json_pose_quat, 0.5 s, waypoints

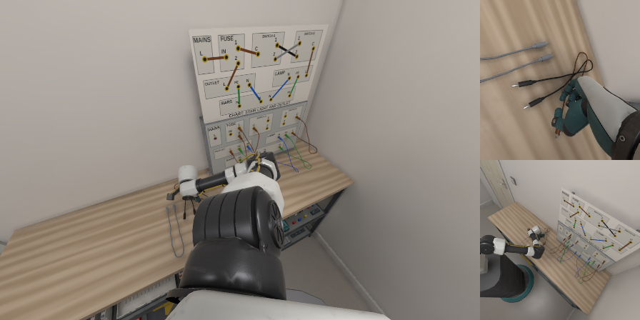R 267 -523 40, -39 9 -92, 78 -50 -38, 7, tips 18 31 106, 18 63 108, 6 43 75, -10 40 66, -22 39 59. Base. Head -84 43. Camera -2 -89 750, 8 -73 -68, -99 -10 0
{"arm": {"position": [0.267, -0.523, 0.040], "rotation": [0.137, -0.851, -0.483, 0.153], "gripper": 0.007, "thumb": [0.018, 0.031, 0.106], "index": [0.018, 0.063, 0.108], "middle": [0.006, 0.043, 0.075], "ring": [-0.010, 0.040, 0.066], "little": [-0.022, 0.039, 0.059]}, "base": [0.000, 0.000, 0.000], "head": [-1.466, 0.744]}

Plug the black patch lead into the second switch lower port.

{"arm": {"position": [0.266, -0.548, 0.035], "rotation": [0.082, -0.966, -0.236, 0.066], "gripper": 0.008, "thumb": [0.018, 0.030, 0.106], "index": [0.018, 0.063, 0.107], "little": [-0.021, 0.039, 0.059]}}
